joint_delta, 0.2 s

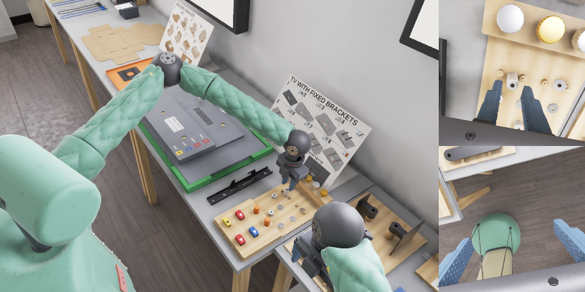R joints 104 68 -79 134 -70 103 -112, 519 -295 289, 0 0 -100, 0 -100 0, 110. L joints 104 30 -112 98 99 -73 64, 799 66 64, 0 0 -100, 1 -100 0, 27. Torso joints 573. Camera 161 -462 1019, 39 61 -69, 84 -54 0

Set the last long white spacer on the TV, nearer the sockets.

L491498498500492506503500
